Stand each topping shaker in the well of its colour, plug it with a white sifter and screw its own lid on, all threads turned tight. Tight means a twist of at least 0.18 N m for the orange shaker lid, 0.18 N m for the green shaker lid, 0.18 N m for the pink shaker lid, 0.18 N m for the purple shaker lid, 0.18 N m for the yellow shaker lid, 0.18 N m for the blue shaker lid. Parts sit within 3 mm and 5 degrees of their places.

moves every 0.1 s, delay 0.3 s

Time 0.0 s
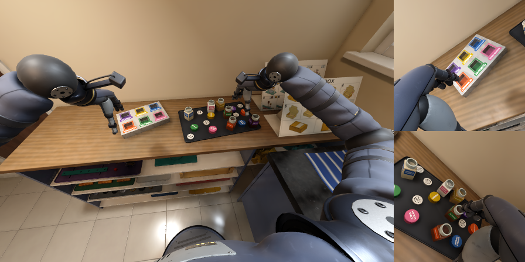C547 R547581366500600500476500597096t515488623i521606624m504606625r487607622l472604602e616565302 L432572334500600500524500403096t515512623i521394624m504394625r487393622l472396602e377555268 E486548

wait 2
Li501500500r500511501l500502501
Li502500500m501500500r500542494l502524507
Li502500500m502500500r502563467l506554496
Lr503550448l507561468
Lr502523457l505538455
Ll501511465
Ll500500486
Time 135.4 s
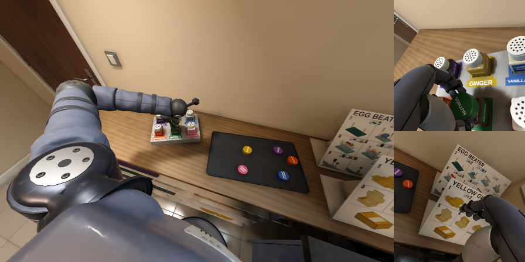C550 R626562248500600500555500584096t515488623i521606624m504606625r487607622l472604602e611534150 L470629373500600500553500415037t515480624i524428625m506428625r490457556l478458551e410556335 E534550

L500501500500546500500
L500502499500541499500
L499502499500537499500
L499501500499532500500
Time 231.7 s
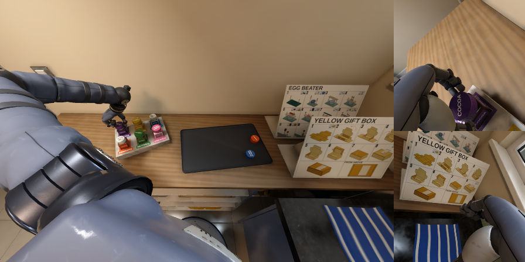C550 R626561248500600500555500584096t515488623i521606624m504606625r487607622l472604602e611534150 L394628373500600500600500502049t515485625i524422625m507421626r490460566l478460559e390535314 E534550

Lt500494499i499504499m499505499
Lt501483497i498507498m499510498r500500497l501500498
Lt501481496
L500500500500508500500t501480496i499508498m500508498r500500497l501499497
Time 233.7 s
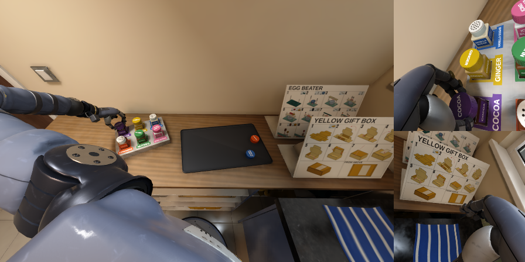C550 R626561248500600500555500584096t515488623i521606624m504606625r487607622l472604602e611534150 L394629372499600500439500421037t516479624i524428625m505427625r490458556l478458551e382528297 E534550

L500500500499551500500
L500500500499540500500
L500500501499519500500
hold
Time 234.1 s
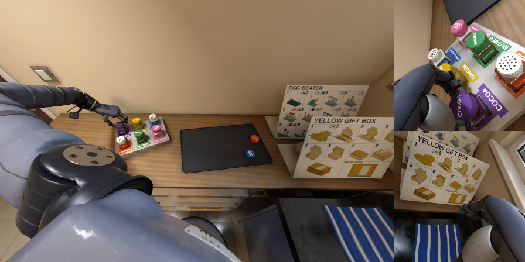C550 R626561248500600500555500584096t515488623i521606624m504606625r487607622l472604602e611534150 L393629372499600501401500488037t516479624i524428625m505427625r490457556l478458551e385540308 E534550

Lt500474493i498514497m501514496
hold
hold
Lt500480495i499510498m500511497
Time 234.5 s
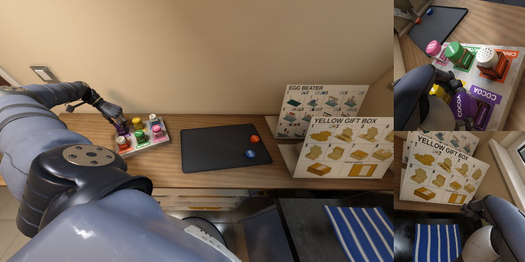C550 R626561248500600500555500584096t515488623i521606624m504606625r487607622l472604602e611534150 L393629372500600500403500524037t515479624i524428625m505427625r490457556l478458551e389548314 E534550

Lt500493499i500504499m500504499
Lt500501500i500499500m500499500
L500500500500498500500t500502500i499498500m500498500
L500500500500486500500t500503500i499497500m500497500
L501500500500472500500t500503500i500496500m500496500
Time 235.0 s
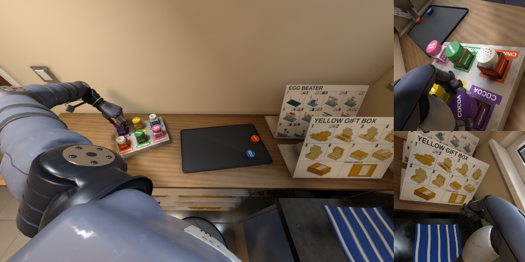C550 R626561248500600500555500584096t515488623i521606624m504606625r487607622l472604602e611534150 L393629372500600500403500523038t515480624i524428625m506426625r490457556l478458551e389548314 E534550

L500499499501460500500t500505500i500494500m500495500r500502504l501502503e485474475
L500499499501452500500t500503500i500496500m500497500r500501504l500501503
L501499499501448500500m500499500r500502507l501502505
L501500499500448500500r500500504l500501503
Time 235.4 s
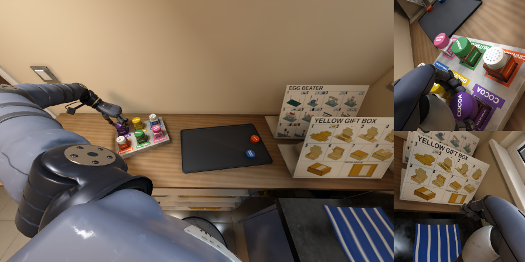C550 R626561248500600500555500584096t515488623i521606624m504606625r487607622l472604602e611534150 L393629372500600499400500502045t515483624i524424625m506423625r490457556l478458551e387544311 E534550

L501499500500448500500r500500503
L501500500501449500500r500500502l500500502
L501499501501449500500r500500502
L500499501501449500500r500500502
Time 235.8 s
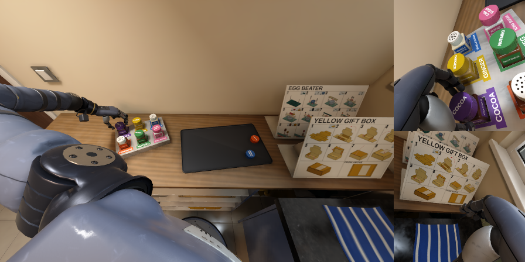C550 R626561248500600500555500584096t515488623i521606624m504606625r487607622l472604602e611534150 L394629373500600499426499433051t515486624i524420625m506420625r490459562l479460556e383531299 E534550

L500500502501449500500l500500502
L500500502501449501500r500501501
L499500501500449501500r500501501
L498500501500448500500e511505521
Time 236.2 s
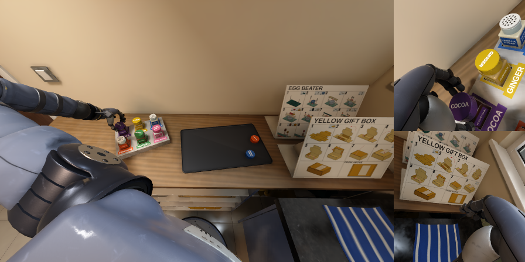C550 R626561248500600500555500584096t515488623i521606624m504606625r487607622l472604602e611534150 L394629372501600500495500400051t515486624i524420625m506420625r490459565l478460558e387518300 E534550

L499501500500448500500
L499501500499449500500
L499500500499449500500l501501500
L499501500499452500500
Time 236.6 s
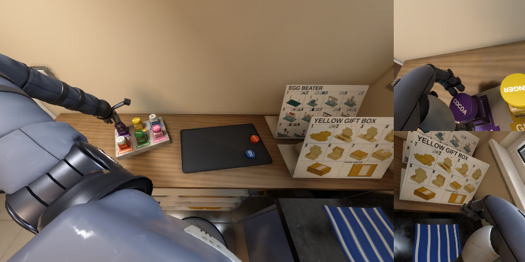C550 R626561248500600500555500584096t515488623i521606624m504606625r487607622l472604602e611534150 L394629373500600501568500426051t515486624i524420625m506420625r490460566l478460560e394516310 E534550

L500501500499471500500
L500500500500490501500
hold
hold
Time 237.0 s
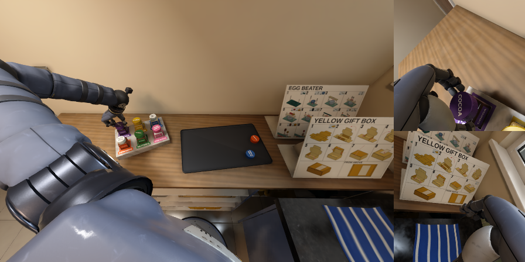C550 R626561248500600500555500584096t515488623i521606624m504606625r487607622l472604602e611534150 L394629373500600500600500494051t515486624i524420625m506420625r490460566l479461560e391531315 E534550

hold
hold
Lt500495500i500505500m500505500
hold
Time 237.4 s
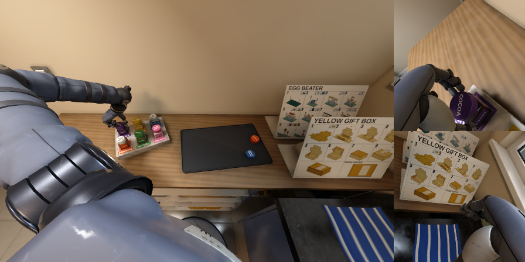C550 R626561248500600500555500584096t515488623i521606624m504606625r487607622l472604602e611534150 L394629373499600500600501503051t515486624i524420625m506420625r490460566l479461560e391534315 E534550

Lt500495500i500505500m500505500
Lt500496500i500505500m500505500
Lt500496500i500505500m500505500
Li500502499m500502499
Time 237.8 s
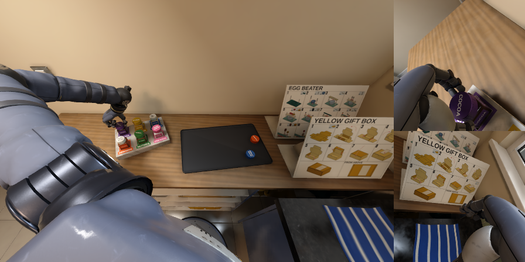C550 R626561248500600500555500584096t515488623i521606624m504606625r487607622l472604602e611534150 L394629373499600500600501503044t515483624i524424625m506424625r490460566l479461560e391534315 E534550

Lt501484497i499506499m500506498r500500498l500499498
Lt502474493i498511497m500511496r500500497l501500497
L500500500500508499500t503472492i498513497m500513495r500500497l501500497
L499500500500521499500t502475493i499514497m500514496r500500497l501500497
